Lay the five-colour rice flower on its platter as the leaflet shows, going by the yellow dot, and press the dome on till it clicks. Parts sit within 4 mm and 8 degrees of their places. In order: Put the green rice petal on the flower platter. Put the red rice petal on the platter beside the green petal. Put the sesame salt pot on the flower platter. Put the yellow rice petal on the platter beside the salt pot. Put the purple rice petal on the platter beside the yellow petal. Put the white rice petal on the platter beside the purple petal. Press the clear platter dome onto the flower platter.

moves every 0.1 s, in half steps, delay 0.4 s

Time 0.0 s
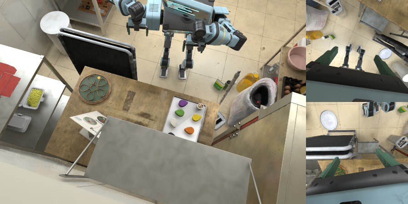C569 R477790486501600499600499492110e435765543 L567795455500600501400500508110e635775462

hold
R500496500 L500496500
R500484502e500486502 L500484502e498486502
R500468502e500470504 L500468502e500470506
R502456502498500500500e502458504 L500456502e500458508
R502448502e504454502 L500448502498500500500e497454510
R500446500e506452502 L500446500e497450512
R498454500e506454502 L500452500e499454510
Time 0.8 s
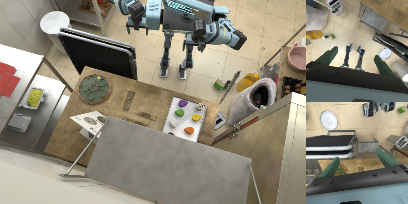C569 R477786486501600499600499492110e435762543 L567791455500600501400500508110e635772462

R500460500e504456504 L500458500e500458508
R500460500e504456502 L500458500e500460508
R500458498e504456502 L500460500e500458508
R500458500e504458502 L500460500e500460506
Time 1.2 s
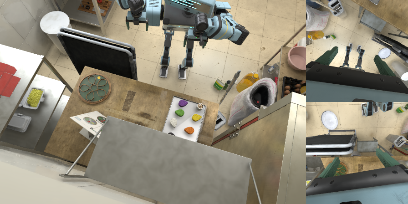C569 R477775486501600498600499492110e436752544 L567780456500600500400500508110e635762465

R500458500e504458502 L500458498e500460506
R500460498e504458502 L500460498e500460506
R500466498e502460502 L500466498e500462506
R498476498e498464502 L500476498502500500500e504468502
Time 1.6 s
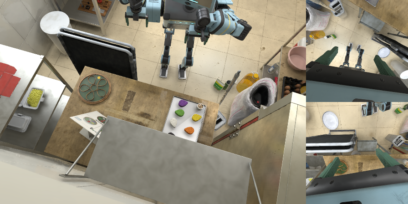C569 R477766486501600499600499492110e437742545 L567771456500600500400500508110e634753466

R498490498502500500500 L500490498
hold
hold
hold
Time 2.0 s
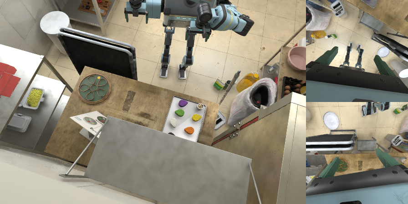C569 R477758486501600498600499492110e437734545 L567764455500600500400500508110e634745467

hold
hold
B506500506
B517500517
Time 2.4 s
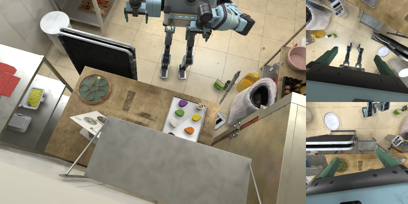C569 R477759486501600500600499492110e437733545 L567764455500600501400500508110e635744467

B530501531
B542502543
B552502552
B559503559
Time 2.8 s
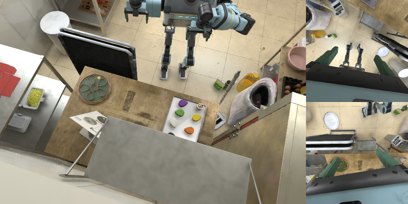C569 R478758482501600499600499494110e437733540 L569763454500600500400500506110e636744466

B563503563
B564504565
B563504564
B558504560
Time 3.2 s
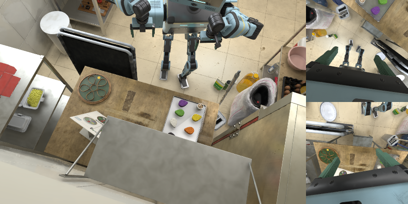C569 R491758448501600499600499509110e442733500 L584764433500600500400500491110e650744456

B551503553
B541502543
B530501531
B518500518
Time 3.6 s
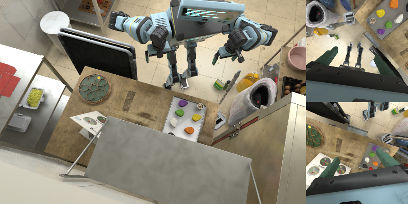C569 R515759408501600500596499527110e457733450 L609764411500600501404500472110e669744447

hold
hold
hold
hold
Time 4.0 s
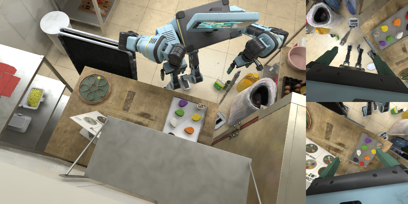C569 R530759389501600500593499537110e468733426 L624764402500600501407500463110e679744444

hold
hold
hold
hold
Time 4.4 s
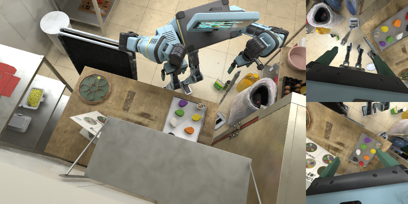C569 R530758391501600500593499537110e468733426 L623764403500600501407500463110e679744444

hold
R498502498500502500500
R494502496500506500500
R490504495498510498500
